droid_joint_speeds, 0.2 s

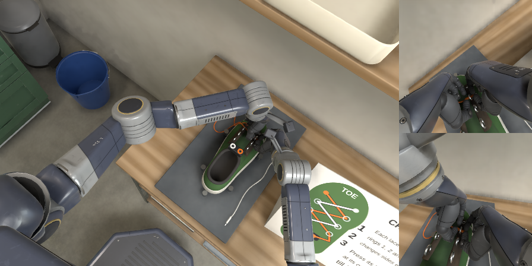R joints 29 59 -73 73 56 -54 56, 617 -35 81, -10 57 -82, 98 -7 -17, 0, tips 17 37 106, 20 52 108, 6 45 63, -10 43 56, -22 42 51. L joints -2 75 -67 40 59 -79 37, 618 -14 89, -41 -7 -91, -91 5 41, 5, tips 17 -33 106, 18 -61 108, 6 -44 74, -10 -40 65, -22 -39 59. Torso joints 565. Base. Camera 197 -62 1011, 32 18 -93, 62 -78 6

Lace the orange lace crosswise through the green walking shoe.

[0.12, 0.03, -0.08, 0.03, 0.09, 0.04, -0.06, 1.00, 0.000, 0.000, 0.000, 0.000, 0.000, 0.000, 0.000, 0.000, 0.000, 0.000, 0.000, 0.000, 0.000, 0.000, 0.000, 0.00, 0.05, 0.02, 0.00, 0.02, -0.05, -0.01, 0.95, 0.000, 0.000, 0.000, 0.000, 0.000, 0.000, 0.000, 0.000, 0.000, 0.000, 0.000, 0.000, 0.000, 0.000, 0.000, 0.001, 0.000, 0.000, 0.00]
